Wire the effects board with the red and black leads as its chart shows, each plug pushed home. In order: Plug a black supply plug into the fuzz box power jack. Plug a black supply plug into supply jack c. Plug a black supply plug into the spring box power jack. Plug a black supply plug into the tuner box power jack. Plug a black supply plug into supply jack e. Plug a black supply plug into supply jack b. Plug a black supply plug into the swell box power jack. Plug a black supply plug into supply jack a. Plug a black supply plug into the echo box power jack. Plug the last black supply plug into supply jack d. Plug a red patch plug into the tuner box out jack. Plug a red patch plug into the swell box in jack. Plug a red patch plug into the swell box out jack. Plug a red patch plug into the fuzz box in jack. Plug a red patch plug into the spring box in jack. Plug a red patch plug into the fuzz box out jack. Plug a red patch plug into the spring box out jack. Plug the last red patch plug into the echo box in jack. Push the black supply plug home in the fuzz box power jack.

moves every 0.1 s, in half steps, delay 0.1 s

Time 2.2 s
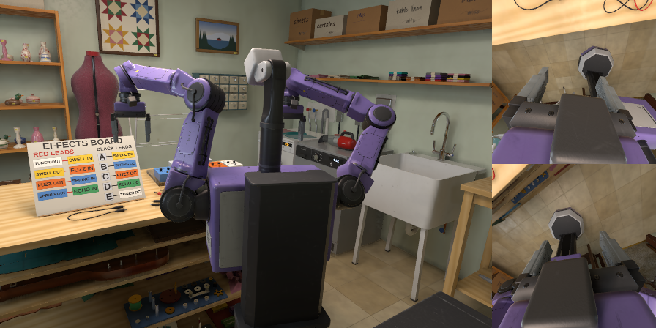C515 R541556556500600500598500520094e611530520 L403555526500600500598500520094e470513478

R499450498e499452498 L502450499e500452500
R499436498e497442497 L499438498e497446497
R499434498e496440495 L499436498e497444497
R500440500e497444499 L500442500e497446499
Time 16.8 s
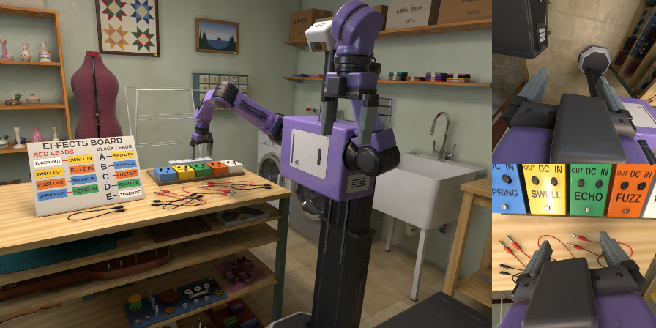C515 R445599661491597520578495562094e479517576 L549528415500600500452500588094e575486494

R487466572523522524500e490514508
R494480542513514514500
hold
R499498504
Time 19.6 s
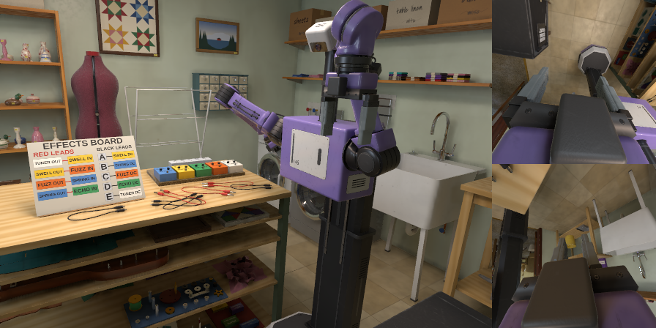C515 R561607670562578492511501599030e480520618 L549528415500600500452500588094e575486494

R582568499500478475500
R557548499500484483500
R530526500502490489500
hold
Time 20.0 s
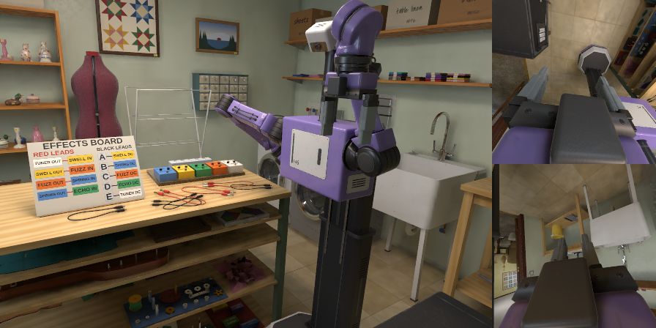C515 R575619670573568500499501600030e480532628 L549528415500600500452500588094e575486494

R504502501
hold
hold
hold
B503500500
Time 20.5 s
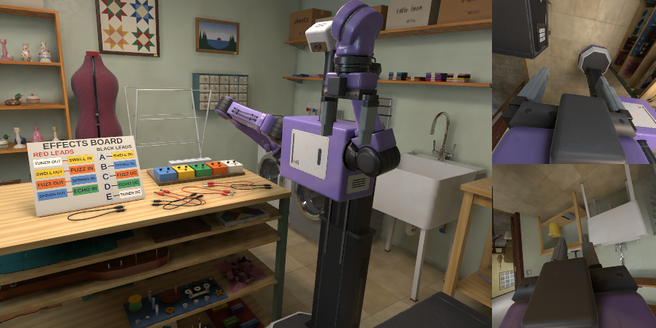C515 R576620670574567502497500600030e480534629 L549528415500600500452500588094e575486494

B512500500
R497500499 B525500500
R493498498500500500500 B539500501
R490498495 B550500502
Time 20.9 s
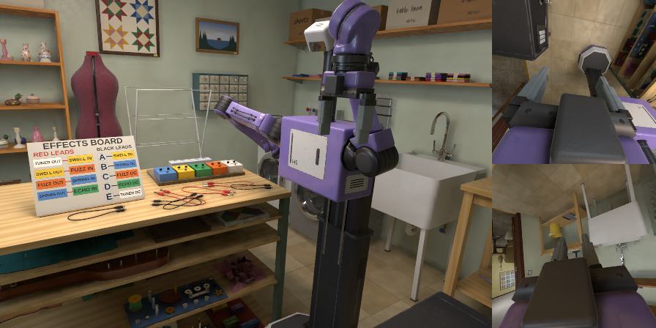C515 R573620668574567502498500600030e476534627 L545527414500600500452500588094e570486492

B558500502
B563500502
B564500501
B563500501
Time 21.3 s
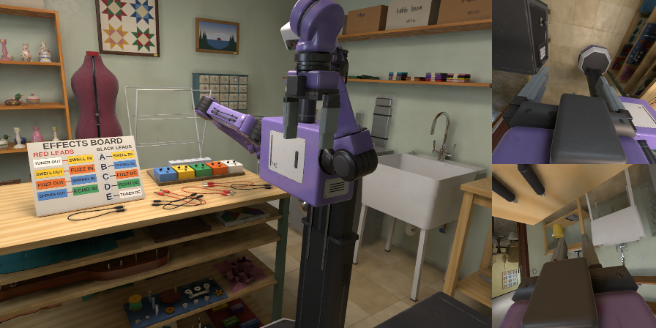C515 R551620656574567502497500600030e455533616 L524528402500600500452500588094e550486480

B558500501
B551500501
B540500500
B528500500
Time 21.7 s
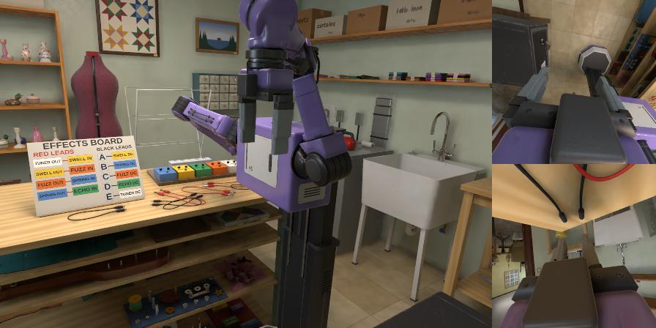C515 R529620644574567502497500600030e434533604 L502528389501600500452500587094e529486469

B514500500
hold
hold
hold
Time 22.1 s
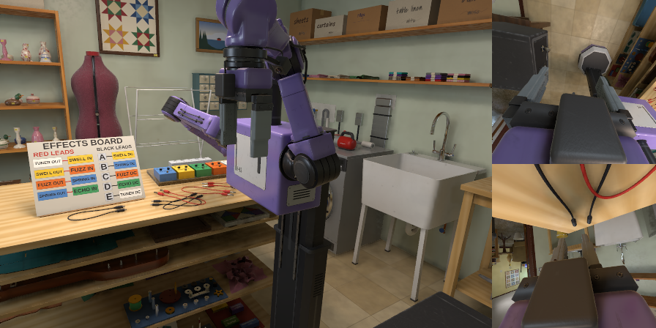C515 R522620641574567502497500600030e427533600 L496528386501600500451500587094e522486465

hold
hold
hold
hold
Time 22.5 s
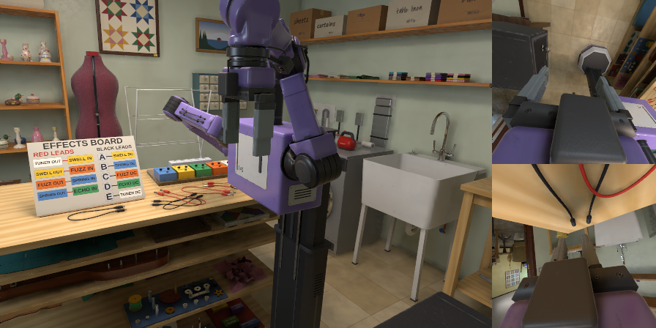C515 R523620641574567502497500600030e427533600 L496528386500600500451500587094e522486465

R503500501
hold
hold
hold
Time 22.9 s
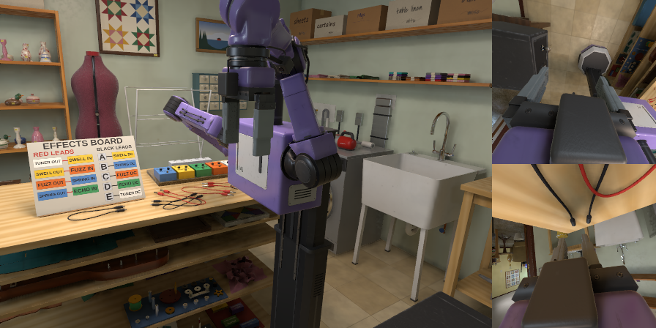C515 R523620641574567502497500600030e427533600 L496528386500600500452500587094e522486465

hold
R506506500
R515512501
R528524501
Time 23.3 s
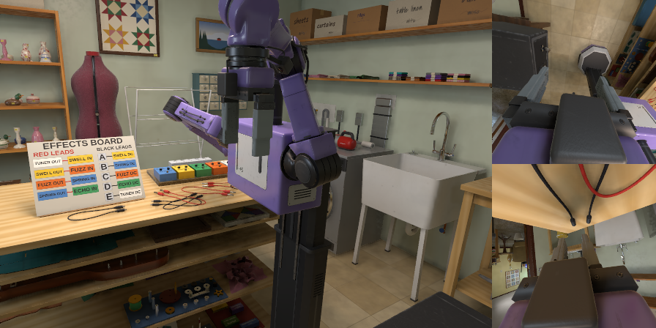C515 R523620641574567502497500600030e427534600 L496528386500600500452500587094e522486465

R539534501
R544542499
R542548500
R534546501
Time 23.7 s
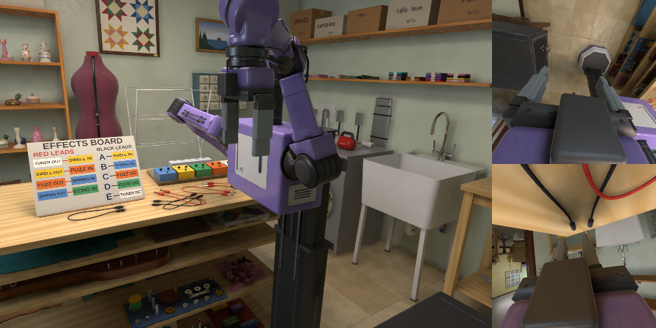C515 R529625641574567502497500600030e431537607 L496528386500600500452500587094e522486465

R523538500
R513528500
R506518500
R502510499
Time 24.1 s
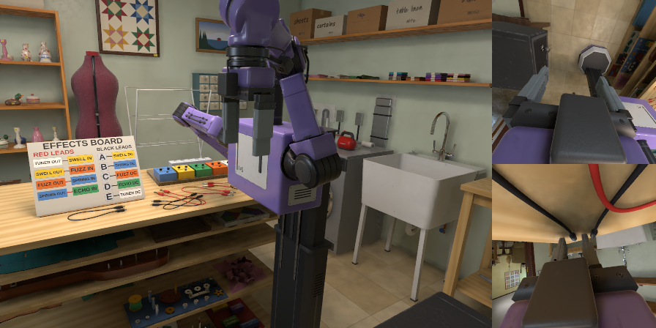C515 R534632642574567502497500600030e435541613 L496528386500600500452500587094e522486465

hold
hold
hold
R500504500500500500470
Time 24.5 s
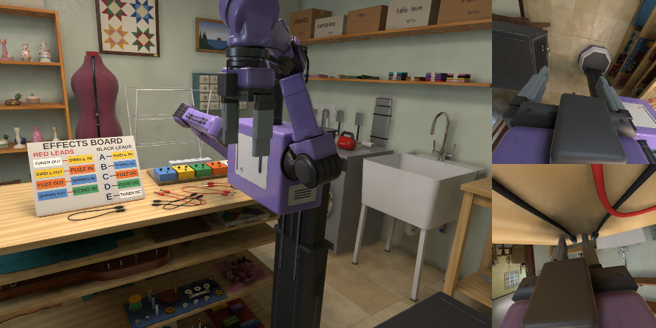C515 R534633641574567502497500600030e435542613 L496528386500600500452500587094e522486465

hold
hold
hold
R503502501
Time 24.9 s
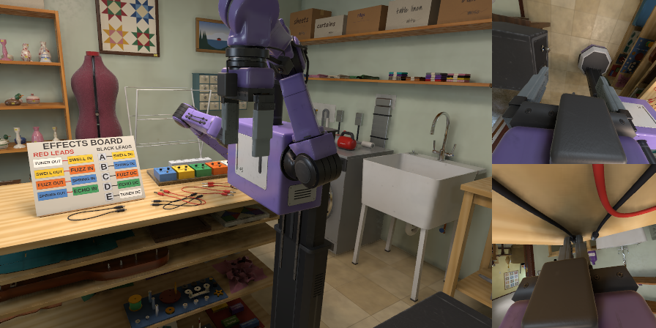C515 R534633641574567503497500600011e435542613 L496528386500600500452500587094e522486465

R503494501
R500480500
R491456499501500502500
R477434493499500504500
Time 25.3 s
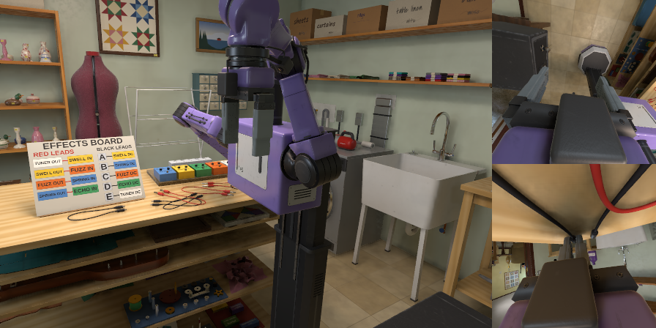C515 R534631642574567502497500600011e435541613 L496528386500600500452500587094e522486465

R453414487499502509500
R428404481501504515500
R399398476500504519500
R378398472500504523500e470408358
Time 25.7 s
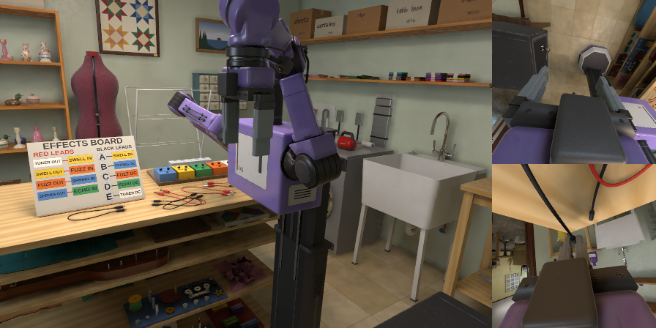C515 R525617639570571502498499600011e431529604 L496528386500600500452500587094e522486465

R374392472498504526500e479418347
R376386473498506526500
R390374475498506526500
R402364479498506526500
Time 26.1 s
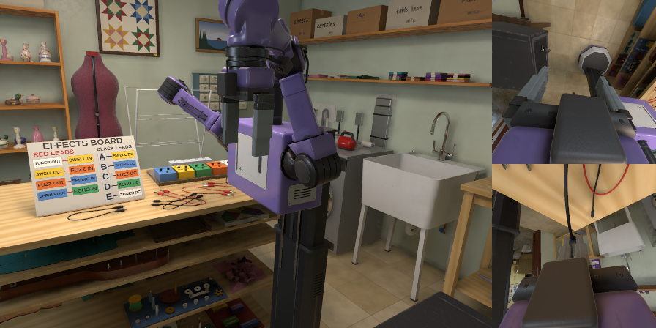C515 R504598634559581501500499600011e428514579 L496528386500600500452500587094e522486465

R413354481499504528500e537450386
R421348485499504528500e543456405
R433344489500504530500e550458425
R447340493500506530500e559454450
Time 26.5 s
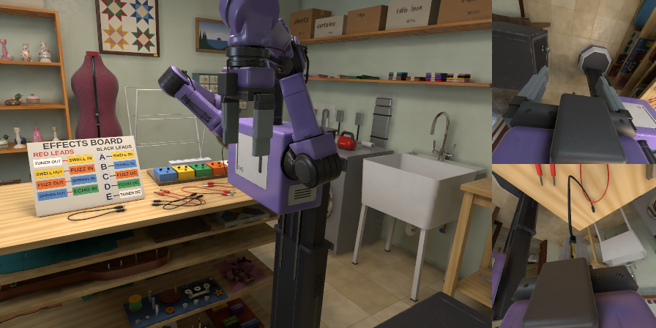C515 R489574631545589500502499600011e433505557 L496528386500600500452500587094e522486465

R468336498499506534500e569446472
R486336503500504536500e577442490
R500346506500504538500e580442504
R507364508501504534500e576450512
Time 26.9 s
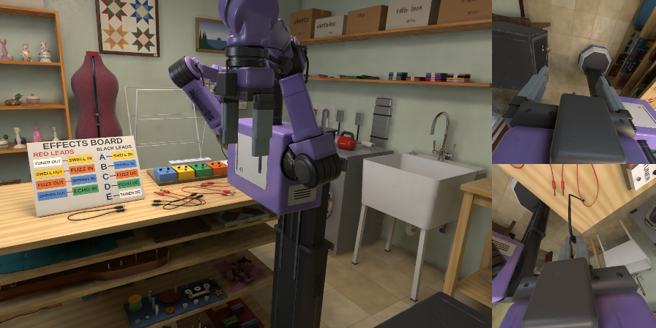C515 R483546631526597499505500600011e445496550 L496528386500600500452500587094e522486465

R509394507500504525500e562462513
R506426506501502516500
R501460504
R499482503501500504500
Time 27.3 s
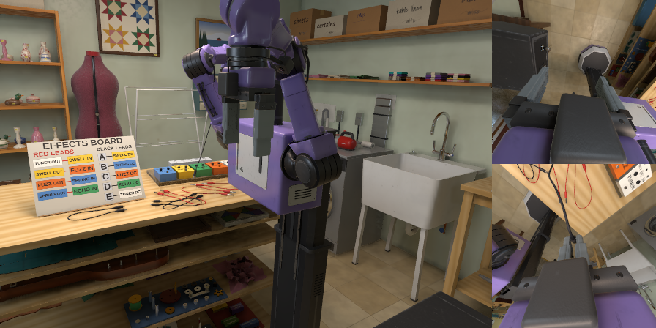C515 R484529632511599499507500600011e456489552 L496528386500600500452500587094e522486465

hold
hold
hold
hold
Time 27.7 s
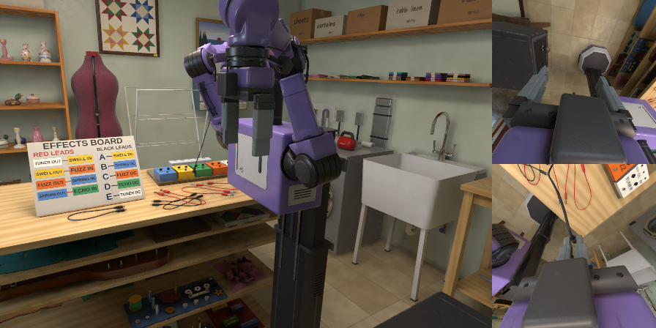C515 R484528632510599500507500600011e457488552 L496528386500600500452500587094e522486465

hold
hold
hold
hold
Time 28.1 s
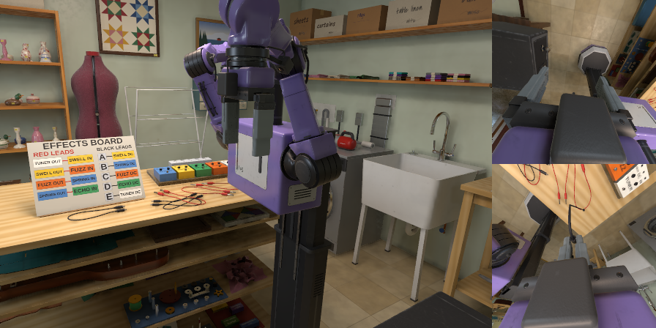C515 R484528632510599500507500600011e457488552 L496528386500600500452500587094e522486465

hold
hold
hold
hold
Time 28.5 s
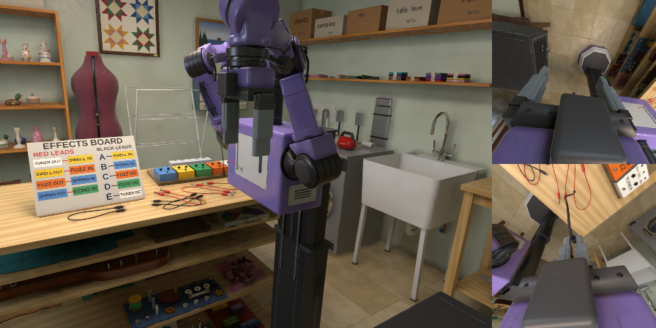C515 R484528632510599500507500600011e457488552 L496528386500600500452500587094e522486465

hold
hold
hold
hold
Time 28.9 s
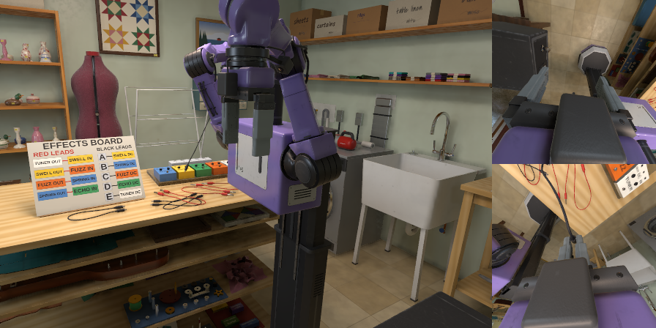C515 R484528632510599500507500600011e457488552 L496528386500600500452500587094e522486465

hold
hold
hold
hold
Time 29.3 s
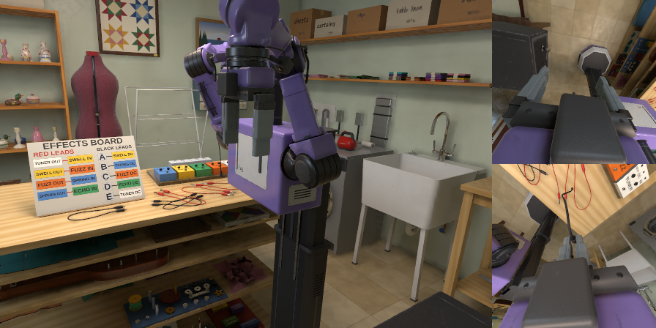C515 R484528632510599500507500600011e457488552 L496528386500600500452500587094e522486465

hold
hold
hold
hold
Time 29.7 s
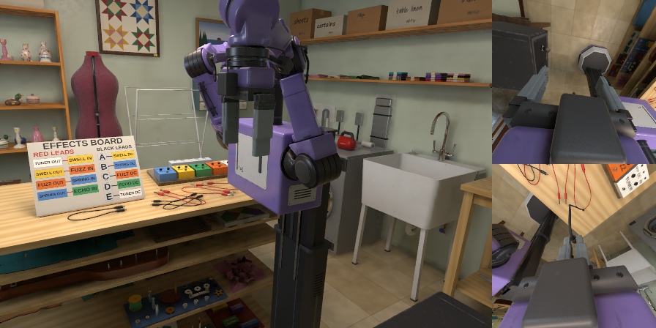C515 R484528632510599500507500600011e457488552 L496528386500600500452500587094e522486465

hold
hold
hold
hold
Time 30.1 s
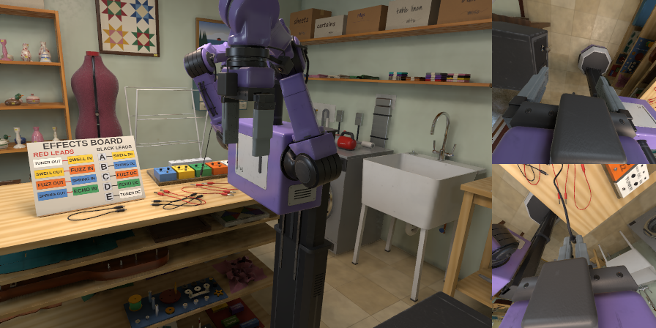C515 R484528632510599500507500600011e457488552 L496528386500600500452500587094e522486465

hold
hold
hold
hold
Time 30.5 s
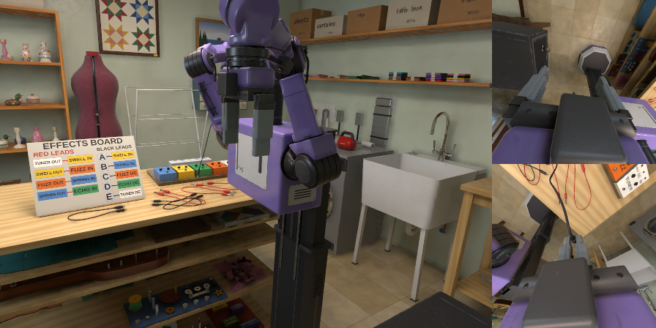C515 R484528632510599500507500600011e457488552 L496528386500600500452500587094e522486465

hold
hold
hold
hold
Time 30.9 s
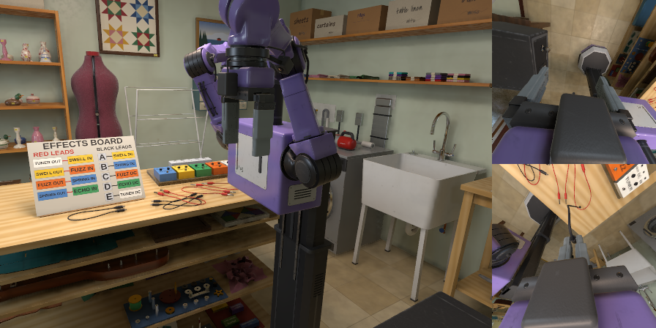C515 R484528632510599500507500600011e457488552 L496528386500600500452500587094e522486465

hold
hold
hold
hold
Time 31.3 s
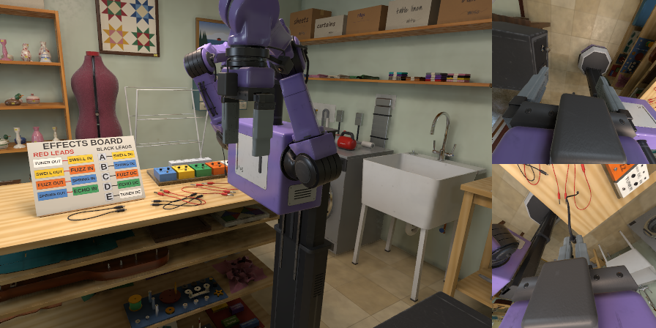C515 R484528632510599500507500600011e457488552 L496528386500600500452500587094e522486465

hold
hold
R494500489
R484502478
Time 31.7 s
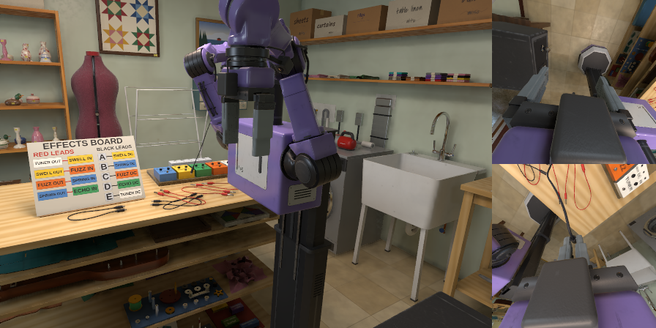C515 R484528632510599500507500600011e457488552 L496528386500600500452500587094e522486465

R467502454500502500500
R452504434e480526437
R441504421e480534424
R441504421498502501500e485536425
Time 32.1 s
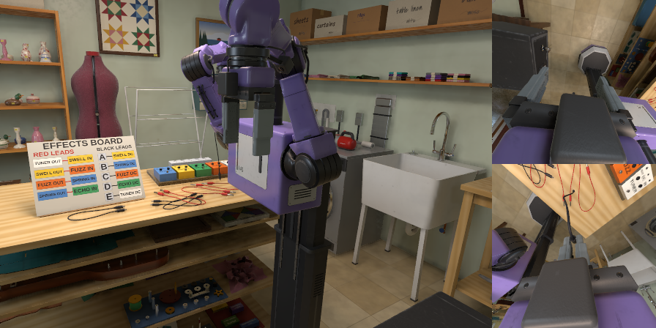C515 R479528624510599500507499600011e456491546 L496528386500600500452500587094e522486465

R450504435e494530439
R465502455e498522456
R481502477
R492500490
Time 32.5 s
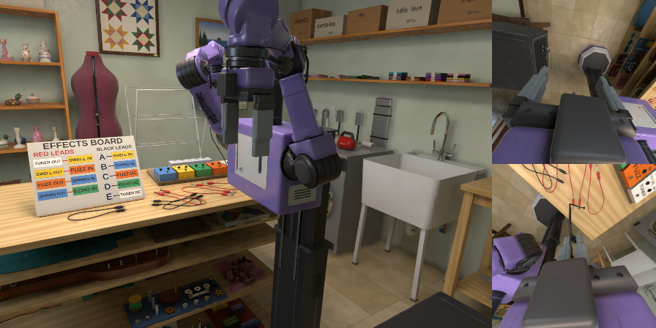C515 R471529613510599500508499600011e454496534 L496528386500600500452500587094e522486465

hold
hold
hold
hold
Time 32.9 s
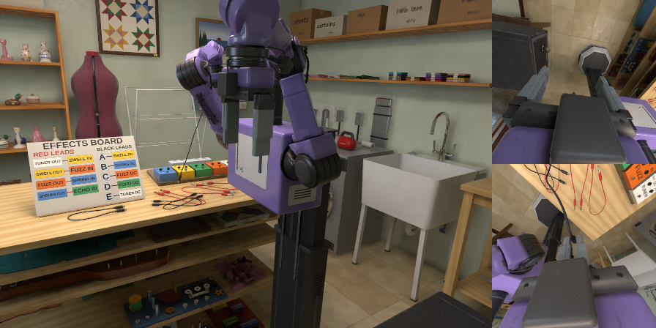C515 R470529613510600499508500600011e454497533 L496528386500600500452500587094e522486465

B494500500
B483500500
B470500500
R513500506 B459500500
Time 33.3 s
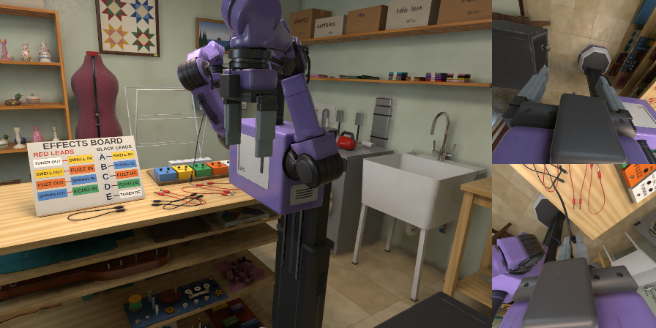C515 R472529614511599500508500600011e456497534 L499528388501600500452500587094e525486466

B449500500
B441500500
B436500500
B434500500
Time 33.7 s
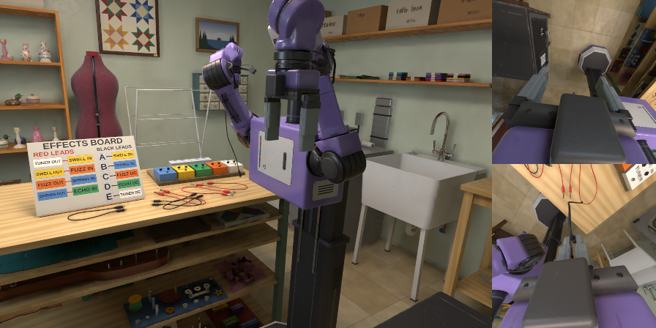C515 R493529625510599499508500600011e474497544 L520528399500600500452500587094e542486476

B435500500
B439500499
B445500499
B454500500
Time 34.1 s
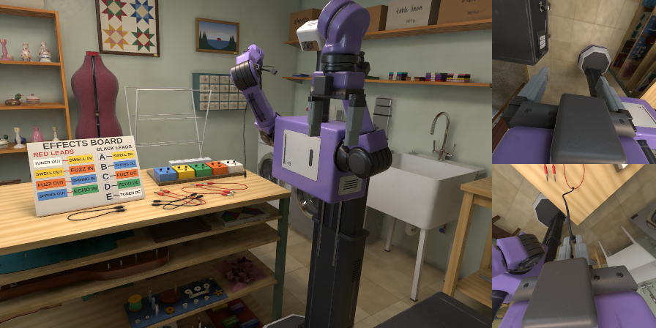C515 R517529639510600499508500600011e498497557 L543527412500600500452500588094e566486489

B465500500
B478500500
B490500500
hold
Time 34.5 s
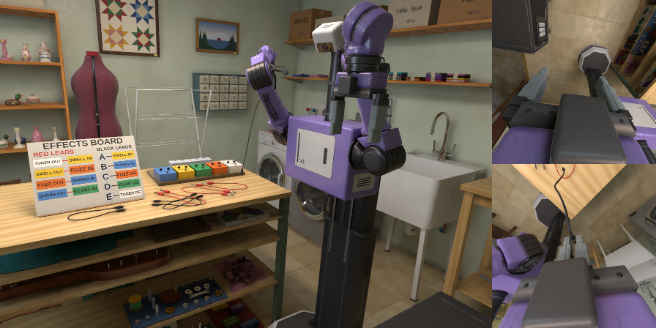C515 R529529645509600499508500600011e511497565 L555527419500600500452500588094e580486497

hold
hold
hold
hold
